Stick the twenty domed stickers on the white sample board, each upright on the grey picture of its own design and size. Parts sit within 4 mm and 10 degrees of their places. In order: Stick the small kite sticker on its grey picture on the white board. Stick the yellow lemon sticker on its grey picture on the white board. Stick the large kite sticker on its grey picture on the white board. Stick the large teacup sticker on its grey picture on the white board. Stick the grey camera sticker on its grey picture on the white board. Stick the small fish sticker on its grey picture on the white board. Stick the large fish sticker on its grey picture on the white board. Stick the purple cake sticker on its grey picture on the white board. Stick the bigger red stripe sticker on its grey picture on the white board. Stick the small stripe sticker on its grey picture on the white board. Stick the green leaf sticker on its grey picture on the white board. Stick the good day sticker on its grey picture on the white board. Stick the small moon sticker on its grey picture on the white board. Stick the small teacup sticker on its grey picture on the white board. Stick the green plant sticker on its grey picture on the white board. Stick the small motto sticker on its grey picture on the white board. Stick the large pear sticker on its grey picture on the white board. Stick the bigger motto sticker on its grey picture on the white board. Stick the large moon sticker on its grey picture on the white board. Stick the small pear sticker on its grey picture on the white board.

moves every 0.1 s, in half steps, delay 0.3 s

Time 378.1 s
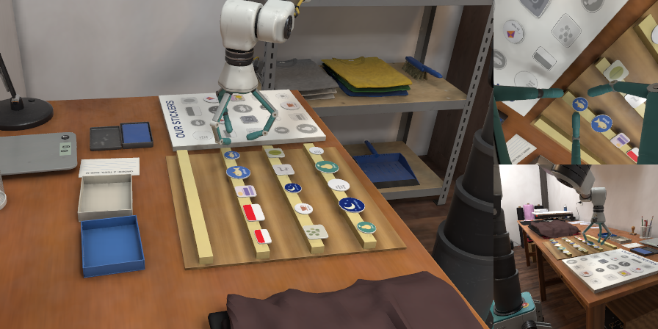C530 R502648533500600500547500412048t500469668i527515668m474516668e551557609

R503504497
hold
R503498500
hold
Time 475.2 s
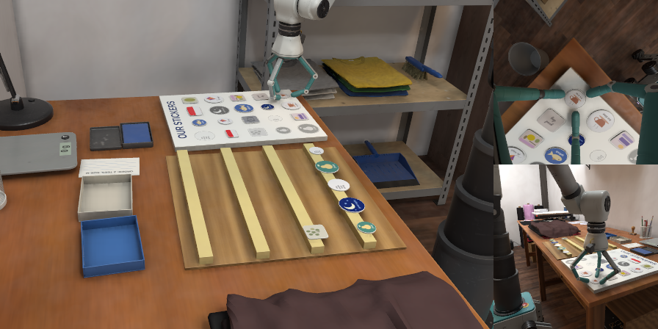C530 R534657622500600500550500414045t500471667i525514667m475514667e594520650

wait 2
R503490497
R502482494
R503466484
R503454471
R504450446
R506456419
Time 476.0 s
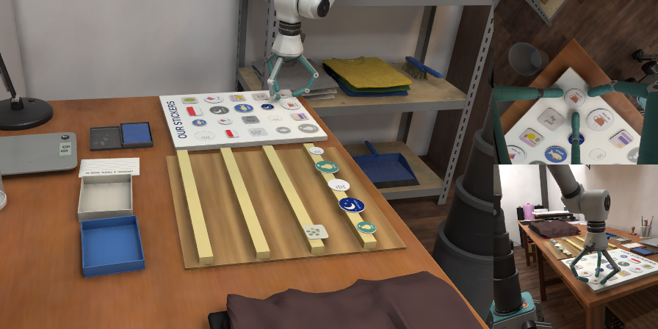C530 R534656621500600500550500414048t500469668i526515667m474515667e594519650

R506470390
R508482373
R508492366500502500500
R508496360
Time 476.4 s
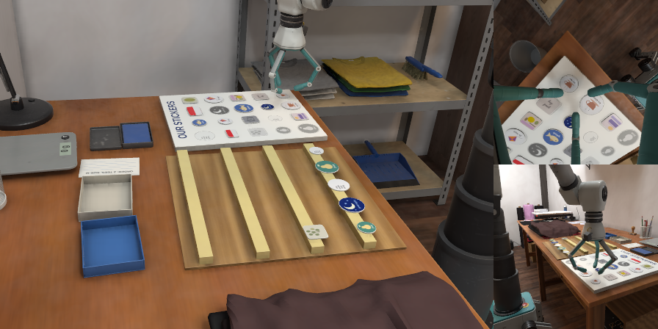C530 R534649614500600500550500413048t500469668i526515667m474515667e595517650

R508498360
R508498360e443568468
R508496360e438568461
R507496362e436574452
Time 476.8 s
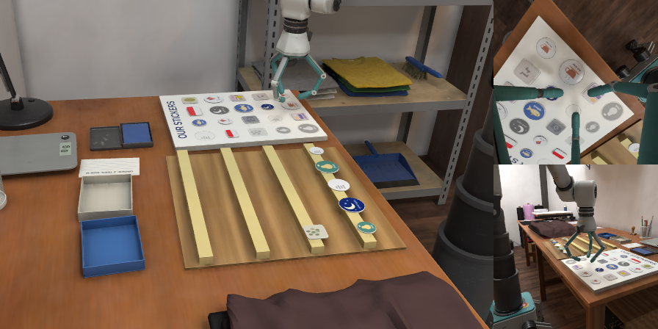C530 R535647592500600501550501413048t500469668i526515667m474515667e589525648

R509498362500502500500e437580444
R509498362
R509498362
R508498360
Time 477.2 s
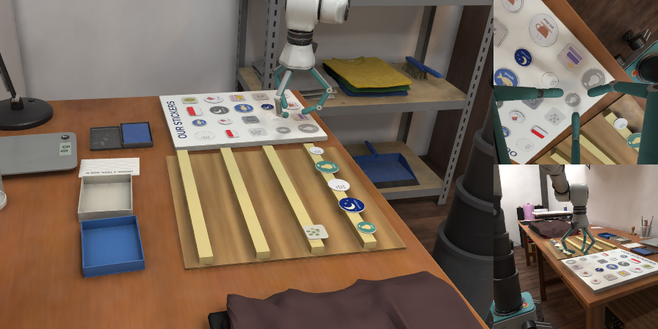C530 R536647569500600500550500413048t500469668i526515667m474515667e578538641

R508498360
R508498360
R509498362
R509498362499502502500
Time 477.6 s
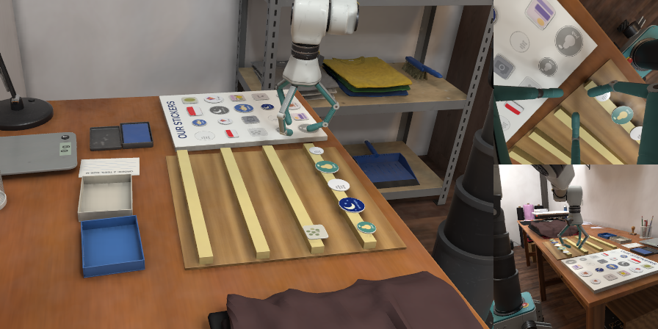C530 R538647545500600501549501413048t500469668i526515667m474515667e567553628

R509498362
R509498362e454542383
R507496362
R507496362
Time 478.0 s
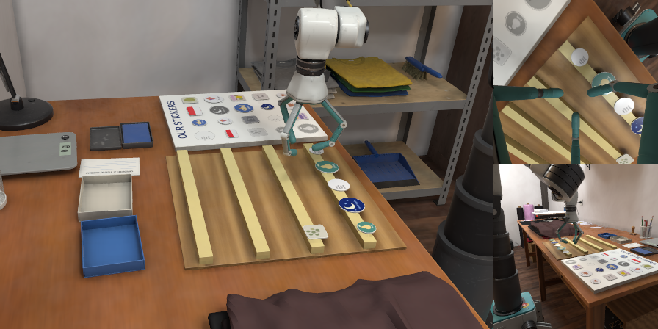C530 R539647522500600501549500413048t500469668i526515667m474515667e557566610

R509498362500502500500
R509498362
R509500362
R507502365
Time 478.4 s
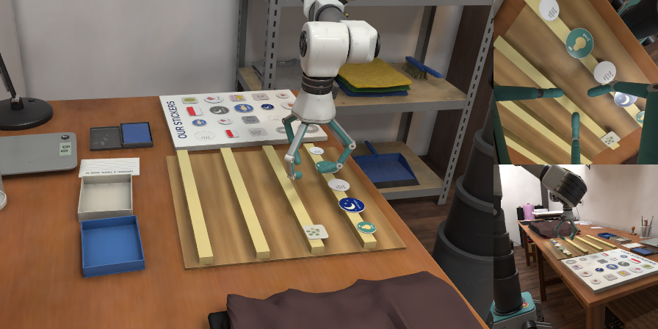C530 R540647498500600500548500412048t500469668i526515667m474515667e550573588

R507508377
R508514397
R507520427
R505522454
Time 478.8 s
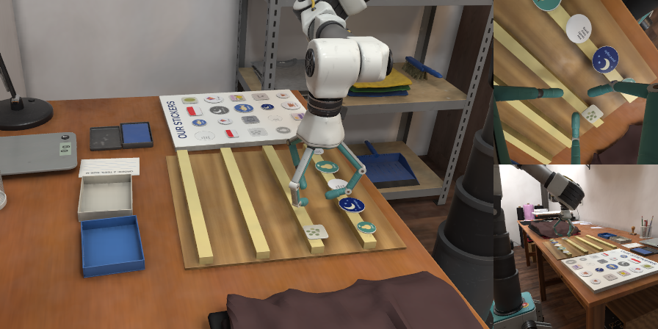C530 R541647475500600501547501412048t500469668i526515667m474515667e547577565

R502518479
R502512491
hold
hold
